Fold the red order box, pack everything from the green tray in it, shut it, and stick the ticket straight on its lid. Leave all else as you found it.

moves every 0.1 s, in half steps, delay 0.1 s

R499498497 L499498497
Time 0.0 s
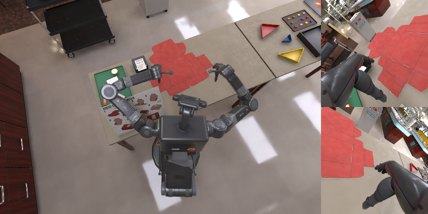C569 R598788425500600500501500600096t515488623i521606624m504606625r487607622l472604602e648782358 L490775417500600500499500400096t515512623i521394624m504394625r487393622l472396602e418722357

R499492497 L499494497
R499480497e504474493 L500482496e493512510
R499466497503500499500e506454488 L500468496e490514515
R500456496e506442485 L497456496503500499500e494504512
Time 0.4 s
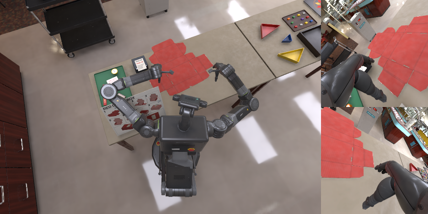C569 R598784425500600501501499600096t515488623i521606624m504606625r487607622l472604602e649777356 L490772417500600500499500400096t515512623i521394624m504394625r487393622l472396602e417724358

R498450495e501442489 L497450496e497496510
R499446497e498442490 L499448497e501488507
R498454499e498446490 L499454497e502482505
R498460499e499450488 L500458500e503478504
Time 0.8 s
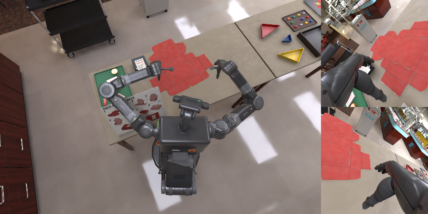C569 R598773425500600501501499600096t515488623i521606624m504606625r487607622l472604602e649764354 L490761416500600501499501400096t515512623i521394624m504394625r487393622l472396602e416721359

R498456499e498448490 L500456500e504476502
R501456498e498450490 L498458499e504476502
R501454498e498450490 L499456497e504476502
R498456499e497450492 L499456497e504474502
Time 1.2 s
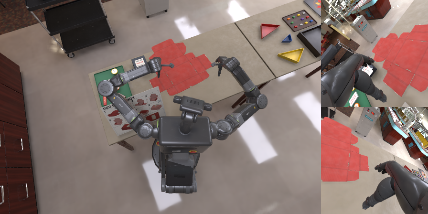C569 R598764425500600501501499600096t515488623i521606624m504606625r487607622l472604602e648753352 L490752416500600501499501400096t515512623i521394624m504394625r487393622l472396602e417716360

R498454499e499448493 L498454499e505474503
R499458497e499452493 L500460500e505478503
R499462497e499456493 L500464500e504480505
R500460500e498454495 L499460497e504480505
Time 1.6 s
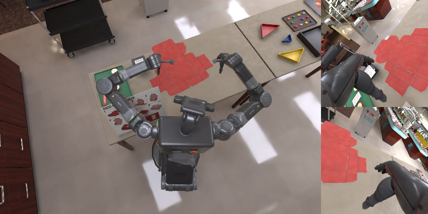C569 R598756425500600500501500600096t515488623i521606624m504606625r487607622l472604602e648743351 L490744417500600501499501400096t515512623i521394624m504394625r487393622l472396602e418711360

R500458500e498452495 L499458497500500500500e504480505
R499458497e498452495 L498460499e505482507
R499462497499500502500e501452494 L498462499e505486507
R498472499e501458494 L498472499e505494507
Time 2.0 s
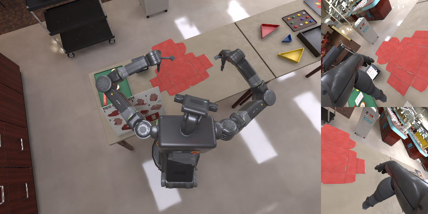C569 R598747425500600500501500600096t515488623i521606624m504606625r487607622l472604602e648733349 L490735417500600501499501400096t515512623i521394624m504394625r487393622l472396602e419707361

R498484499e500474496 L499484497e507508508
Re501488498 Le504514509
hold
L499496497500500500500
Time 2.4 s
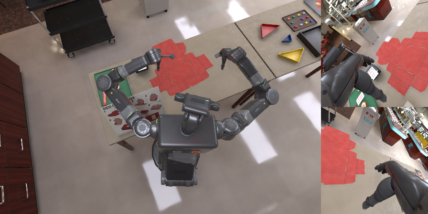C569 R598746425499600500501500600096t515488623i521606624m504606625r487607622l472604602e648729348 L490734417500600501499501400096t515512623i521394624m504394625r487393622l472396602e419709363

hold
hold
L498498499 B500499500
B501495502
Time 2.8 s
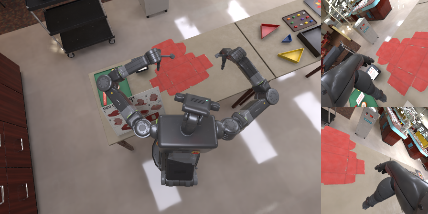C569 R598746425499600500501500600096t515488623i521606624m504606625r487607622l472604602e648729348 L490734417500600500499500400096t515512623i521394624m504394625r487393622l472396602e419709363

B503490505
B504483508
B505478510
R508500497500500500500 B507472512
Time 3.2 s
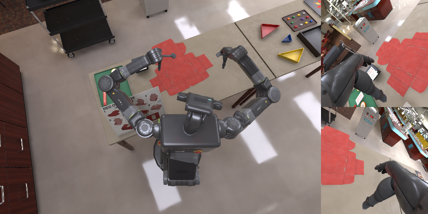C569 R601746428500600500498500600096t515488623i521606624m504606625r487607622l472604602e654729353 L493734418500600500502500400096t515512623i521394624m504394625r487393622l472396602e425709362

B509467515
R503498499 B510462517
B511457520
B511454521
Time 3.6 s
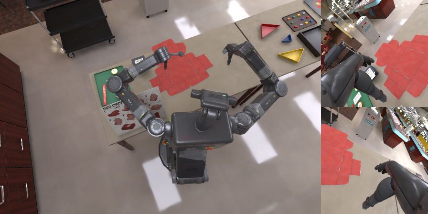C569 R611746436500600500493500600096t515488623i521606624m504606625r487607622l472604602e667729364 L504734420500600500507500400096t515512623i521394624m504394625r487393622l472396602e438709361

B513450523
B514446525
B515444526
L503498499 B515441527
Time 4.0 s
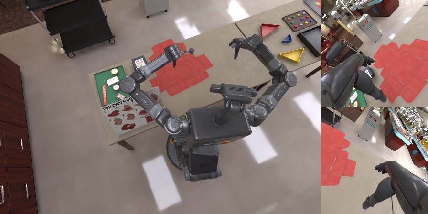C569 R624746448500600500486500599096t515488623i521606624m504606625r487607622l472604602e685729380 L518734424500600501514500401096t515512623i521394624m504394625r487393622l472396602e457709360

B516439528
B516436529
B517436529
B517436529
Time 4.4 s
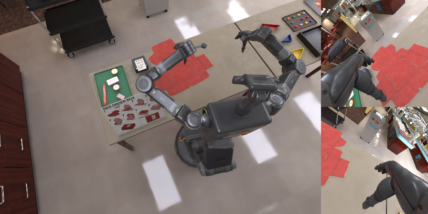C569 R638746464500600500477500597096t515488623i521606624m504606625r487607622l472604602e705729401 L535734430500600501523500403096t515512623i521394624m504394625r487393622l472396602e479709361

B517436529
B516437529
B516437529
B516440527
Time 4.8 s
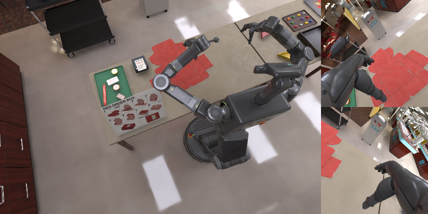C569 R651746481500600500468500595096t515488623i521606624m504606625r487607622l472604602e723729424 L551734438500600500532500405096t515512623i521394624m504394625r487393622l472396602e502709364

B516443526
B515445525
B513448524
B512452522
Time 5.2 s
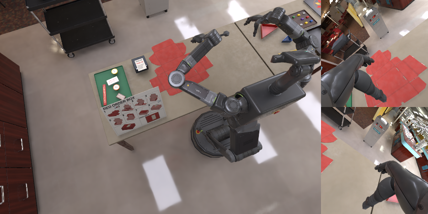C569 R661746497500600500461500592096t515488623i521606624m504606625r487607622l472604602e737729446 L564734447500600500539500408096t515512623i521394624m504394625r487393622l472396602e521709369

B511455521
B510460518
B509465516
B508470514
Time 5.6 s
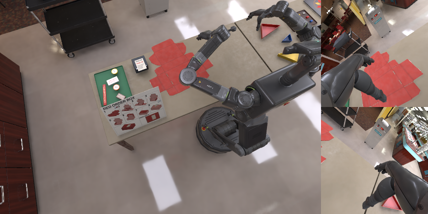C569 R667746508500600500456500590096t515488623i521606624m504606625r487607622l472604602e746729462 L574734453500600500544500410096t515512623i521394624m504394625r487393622l472396602e535709373

B506475511
B505480509
B503486506
B501493503
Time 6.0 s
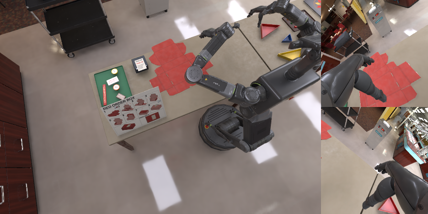C569 R670746515500600500453500588096t515488623i521606624m504606625r487607622l472604602e750729471 L578734457500600500547500412096t515512623i521394624m504394625r487393622l472396602e542709375

hold
hold
hold
hold
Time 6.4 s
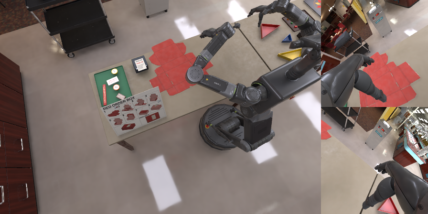C569 R669745514500600500453500588096t515488623i521606624m504606625r487607622l472604602e750729471 L578734456500600501547500412096t515512623i521394624m504394625r487393622l472396602e542709375

hold
hold
hold
hold
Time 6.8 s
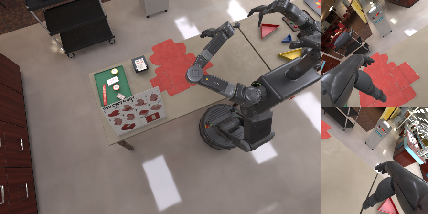C569 R670746515500600500453500588096t515488623i521606624m504606625r487607622l472604602e750729471 L579734457500600500547500412096t515512623i521394624m504394625r487393622l472396602e542709375

hold
Lt502499500i500499499
Lt527482502i501494497m500494499r500498500
Lt554452492i503477488m500480496r499489496l498497498
